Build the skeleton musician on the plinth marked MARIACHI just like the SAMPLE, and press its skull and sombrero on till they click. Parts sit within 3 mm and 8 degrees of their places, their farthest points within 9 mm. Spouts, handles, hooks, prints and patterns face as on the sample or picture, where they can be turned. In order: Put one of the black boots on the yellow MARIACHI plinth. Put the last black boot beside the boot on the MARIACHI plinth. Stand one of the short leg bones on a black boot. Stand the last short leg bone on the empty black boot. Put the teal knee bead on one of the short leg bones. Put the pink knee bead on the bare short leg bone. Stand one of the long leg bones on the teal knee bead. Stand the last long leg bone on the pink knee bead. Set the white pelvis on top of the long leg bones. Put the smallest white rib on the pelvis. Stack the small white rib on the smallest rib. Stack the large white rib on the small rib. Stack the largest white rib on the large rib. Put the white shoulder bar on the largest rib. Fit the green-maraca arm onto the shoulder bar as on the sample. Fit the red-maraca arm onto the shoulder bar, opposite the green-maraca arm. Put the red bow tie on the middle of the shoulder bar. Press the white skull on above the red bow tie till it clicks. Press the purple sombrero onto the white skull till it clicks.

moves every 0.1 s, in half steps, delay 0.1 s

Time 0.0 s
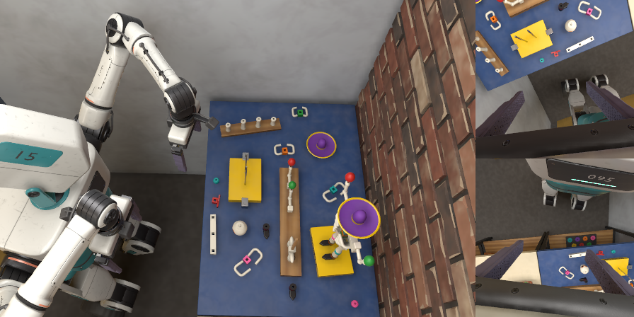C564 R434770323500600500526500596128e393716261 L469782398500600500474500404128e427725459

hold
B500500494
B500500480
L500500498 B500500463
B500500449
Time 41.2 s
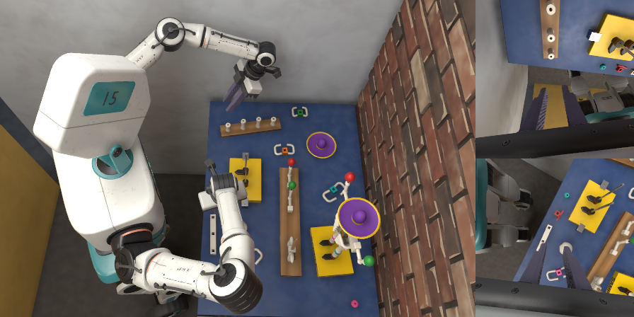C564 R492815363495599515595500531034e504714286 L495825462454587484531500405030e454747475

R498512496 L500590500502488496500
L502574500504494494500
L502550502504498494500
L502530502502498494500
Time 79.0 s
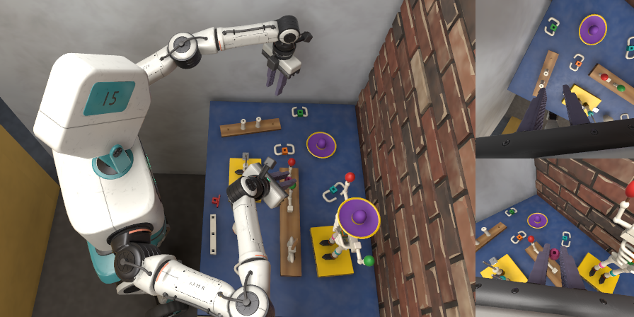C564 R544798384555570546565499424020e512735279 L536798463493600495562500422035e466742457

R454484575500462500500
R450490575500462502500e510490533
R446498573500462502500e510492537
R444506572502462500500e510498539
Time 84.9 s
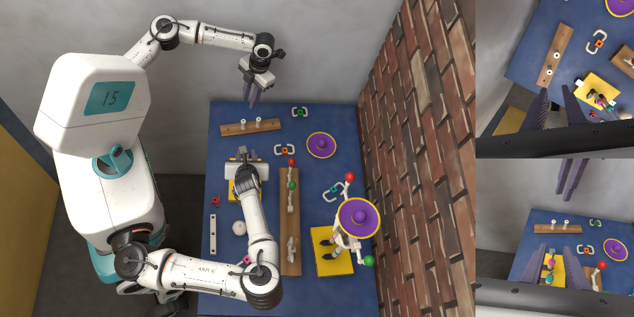C564 R512812409501568573600500498034e518740292 L514822464485598487564500423031e450748479

R484456409490498501500 L484594505493502510500
R484462407484500501500 L488582503494502508500
R482464405480500501500 L494564500494502506500
R482464403476498501500 L498544500
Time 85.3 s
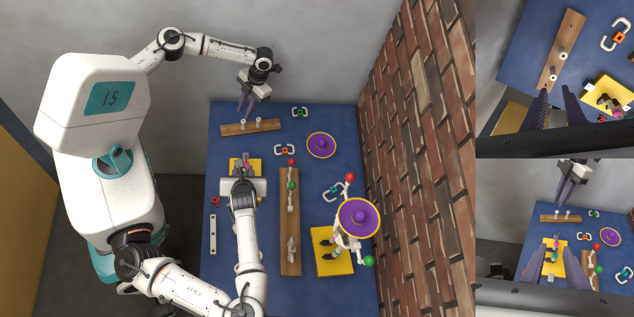C564 R509803389502574567600500498034e509735273 L511841464477596481563500423031e452759478

R482466401472498502500 L500526500
R480468399468500500500e457488457 L500512502
R478474397466500500500e462488468
R478482397464500502500e468490472
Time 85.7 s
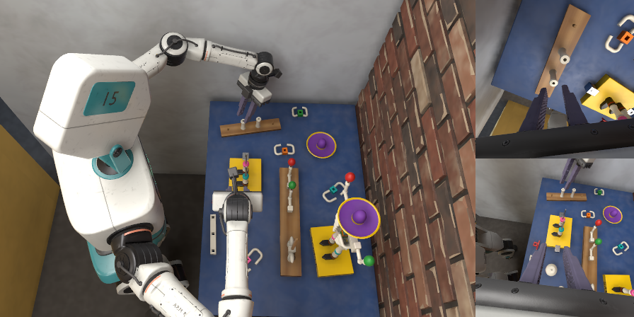C564 R503794365501587548600500498034e497734257 L510846464476595480563500422031e454763477

R478492399464500502500
R481506413470502500500
R486518433476502499500 L500500500
R493522456484500501500
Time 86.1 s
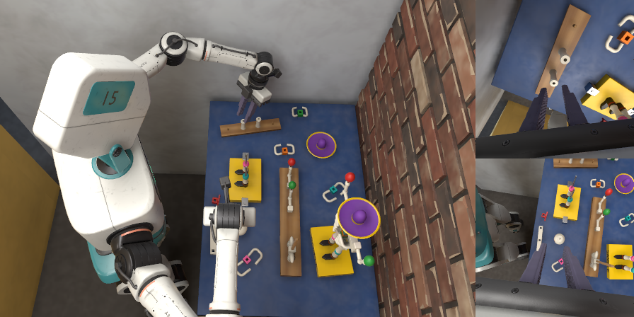C564 R499794348501595531600500498034e492734253 L510846465476595481563500422031e454763477

R499518478492500500500
R499512490
hold
R500500500
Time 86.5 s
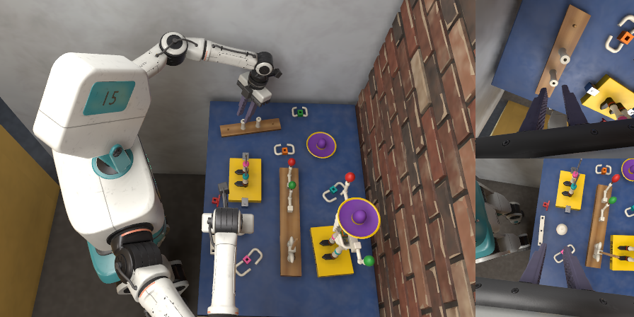C564 R499797344501597526600500498034e491736251 L510846464476595481563500422031e453763477

hold
L500502500
L500510500
L498520498500502502500
L498534498
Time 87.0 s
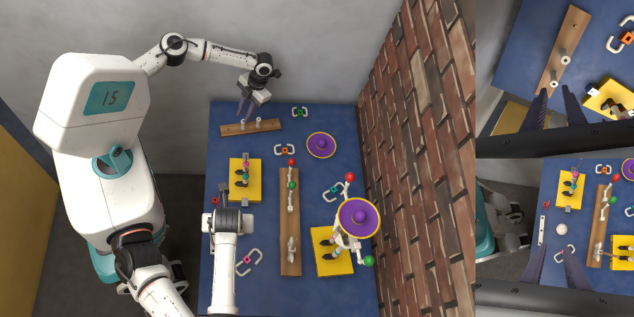C564 R499797344501597526600500498034e491736251 L510847465476595481563500422031e454764477

L500546500e511518487
L500546500
L500536500
L500526498
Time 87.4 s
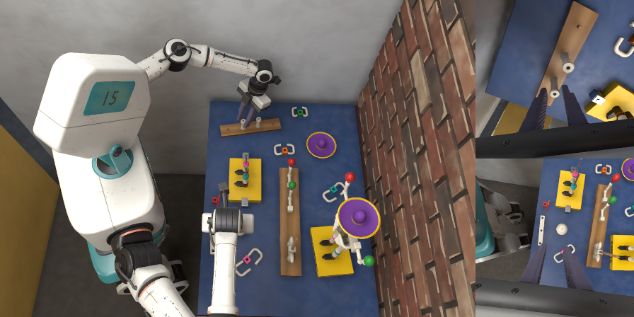C564 R499797344501597526600500498034e491736251 L510856464475595481562501422031e456768474

L502516500
hold
hold
L500500500500500500470
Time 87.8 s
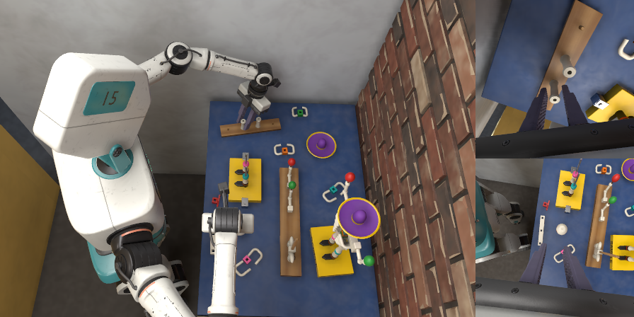C564 R499797344501597526600500498034e491736251 L510859464475595481562500422031e456770473

hold
hold
hold
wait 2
L500490500
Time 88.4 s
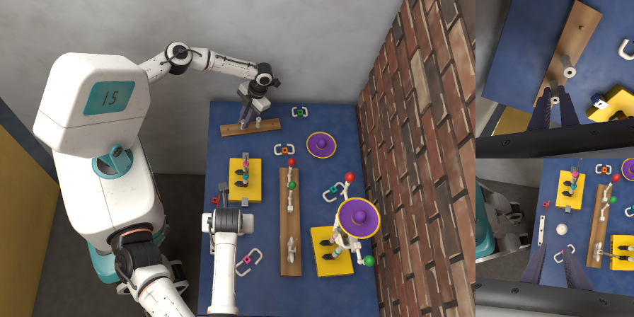C564 R499797344501597526600500498034e491736251 L510859464475595481562500422016e456770473

L500478500
L500468500
L500460496
L501440480500496500500
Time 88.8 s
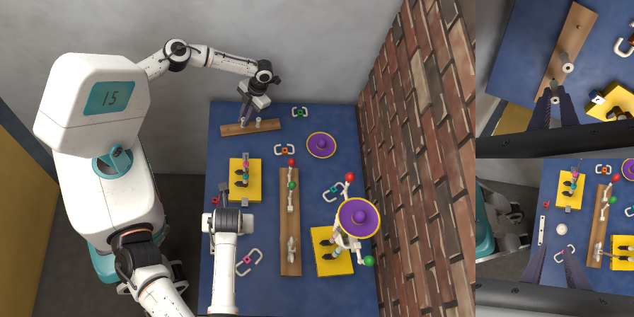C564 R499797344501597526600500498034e491736251 L510854464475595481562500422016e455768474

L504424462500490500500
Re500500502 L505418444498484500500e493452508
L506420432498480502500
L505424424500476502500
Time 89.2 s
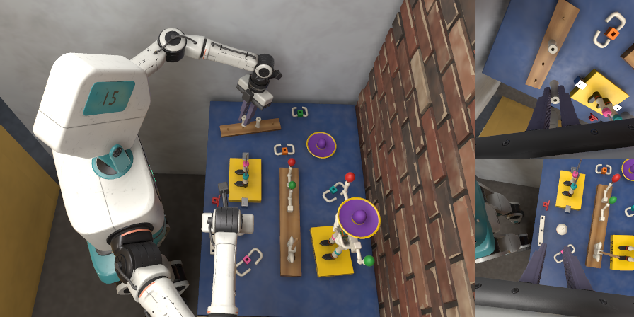C564 R499797344501597526600500498034e491736251 L511838455478595479569500428016e453759477

L507428415500472500500
L505434414498470500500
L505436412498470500500e505462490
L505440410498472500500e507460486
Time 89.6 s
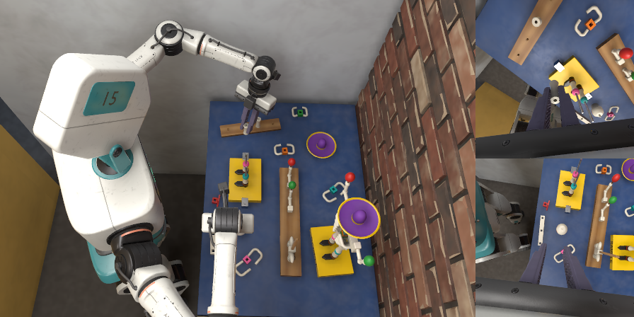C564 R499797344501597526600500498034e491736251 L512821434483595474584500446016e453749476

L502446406498472500500e509466483
L498458402498472500500e513470479
L498468402498472500500
L499488412500478500500
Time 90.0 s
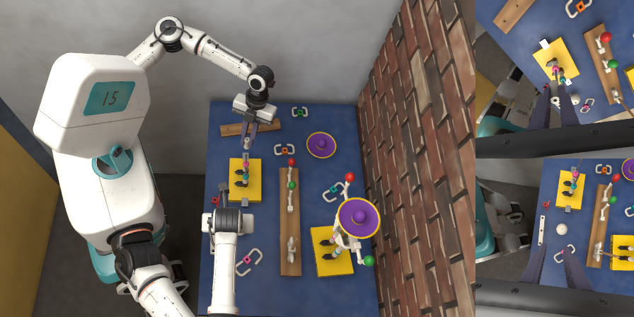C564 R499797344501597526600500498034e491736251 L512811413489595471594500465016e456742472

L498506428500484500500
L497516456498492500500
L499518480
L500512494
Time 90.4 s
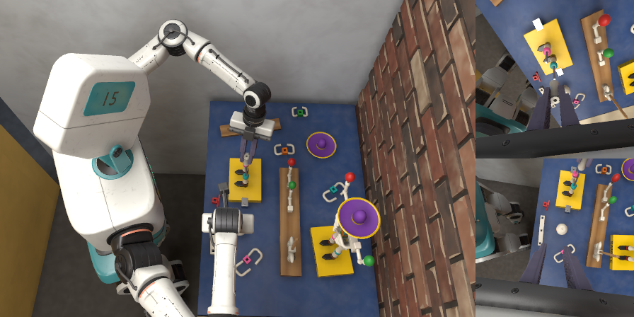C564 R499797344501597526600500498034e491736251 L512814402491595470596500471016e459742468

hold
hold
L502504500
L502510500500498500500
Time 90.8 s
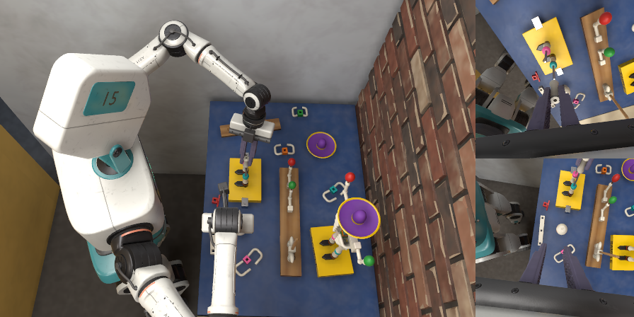C564 R499797344501597526600500498034e491736251 L512814402491595470596500471016e459742468

L502512500
L502512502
L500510502
L500510500
